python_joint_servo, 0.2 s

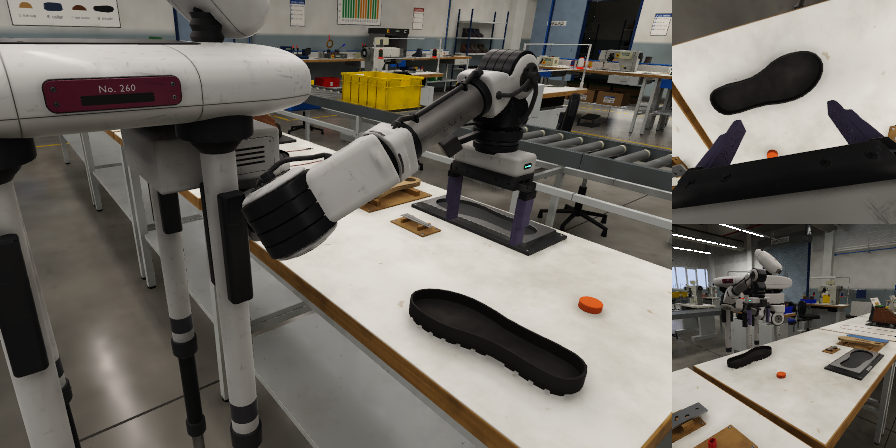R joints 115 107 -61 105 116 -111 -1, 453 -358 1046, 0 0 -100, 0 100 0, 110. Torso joints 520. Base. Camera -128 -740 1320, 56 73 -39, 80 -60 2
arm.servo_j([2.008, 1.873, -1.073, 1.825, 2.019, -1.945, -0.019])
arm.gripper.move(0.110)
torso.move(0.520)
base.move(0.000, 0.000, 0.000)

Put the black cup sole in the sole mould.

arm.servo_j([2.007, 1.908, -1.121, 1.804, 2.023, -1.926, -0.127])
